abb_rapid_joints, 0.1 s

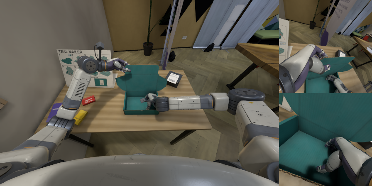R joints 67 38 -104 113 17 -60 106, 495 -56 798, 4 26 -96, 100 -1 4, 80, tips 18 -2 124, 21 93 126, 4 94 124, -11 94 121, -28 96 106. L joints 36 26 -21 107 60 -68 62, 586 65 1048, -4 -87 -50, -99 -2 12, 14, tips 15 -31 124, 21 -60 125, 4 -60 125, -13 -60 122, -27 -64 109. Torso joints 696. Base. Head 0 52. Camera 120 1 1401, 62 0 -79, 0 -100 0
T_ROB_R: MoveAbsJ [67.0,37.8,-104.3,113.0,17.0,-60.0,106.3], vmax, fine, tool0;
T_ROB_R: g_MoveTo 80.4;
T_ROB_R: Set_thumb [17.8,-1.9,124.0];
T_ROB_R: Set_index [21.1,93.0,125.9];
T_ROB_R: Set_middle [4.4,94.0,124.4];
T_ROB_R: Set_ring [-11.1,93.6,120.9];
T_ROB_R: Set_little [-27.6,96.3,106.5];
T_ROB_L: MoveAbsJ [36.0,26.2,-20.6,106.8,59.8,-68.4,62.4], vmax, fine, tool0;
T_ROB_L: g_MoveTo 14.3;
T_ROB_L: Set_thumb [15.3,-31.0,124.4];
T_ROB_L: Set_index [21.1,-60.2,125.4];
T_ROB_L: Set_middle [3.8,-60.4,125.1];
T_ROB_L: Set_ring [-12.8,-60.4,121.7];
T_ROB_L: Set_little [-27.1,-64.1,109.5];
Set_torso [696.1];
Set_base [0.0,0.0,0.0];
Set_head [0.0,52.0];

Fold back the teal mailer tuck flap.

T_ROB_R: MoveAbsJ [65.7,37.8,-104.8,110.9,16.8,-57.4,106.5], vmax, fine, tool0;
T_ROB_R: g_MoveTo 78.5;
T_ROB_R: Set_thumb [14.9,0.0,124.3];
T_ROB_R: Set_index [21.0,93.2,125.9];
T_ROB_R: Set_middle [3.9,94.1,124.9];
T_ROB_R: Set_ring [-12.2,95.5,122.0];
T_ROB_R: Set_little [-28.0,96.8,106.0];
T_ROB_L: MoveAbsJ [36.4,25.9,-20.8,105.9,59.9,-68.4,62.1], vmax, fine, tool0;
T_ROB_L: g_MoveTo 5.6;
T_ROB_L: Set_thumb [15.3,-36.0,124.4];
T_ROB_L: Set_index [21.1,-55.2,125.5];
T_ROB_L: Set_middle [3.8,-55.4,125.1];
T_ROB_L: Set_ring [-12.8,-55.4,121.7];
T_ROB_L: Set_little [-27.1,-58.1,109.5];
Set_torso [695.0];
